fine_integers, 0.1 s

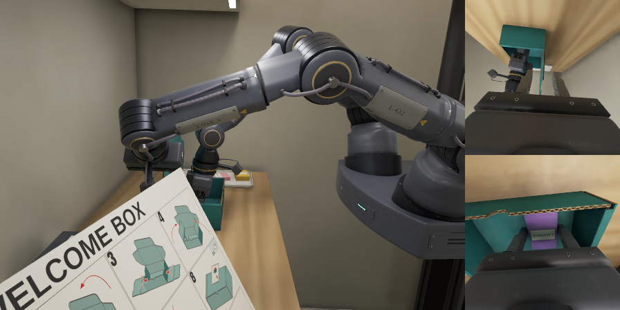R 575 -76 817, 12 -2 -99, 9 100 -1, 64. L 654 57 971, -6 -76 -64, 100 -8 -1, 40. Base. Camera 559 813 1222, -8 -96 -26, -100 7 4
57506,-7578,81736,1408,30172,-234,6444,65434,5738,97137,17761,16477,-8346,4043,0,0,0

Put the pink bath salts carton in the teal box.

57450,-7572,82919,1401,30178,-233,7156,65431,5732,97147,17767,16485,-8341,4043,14,-14,0
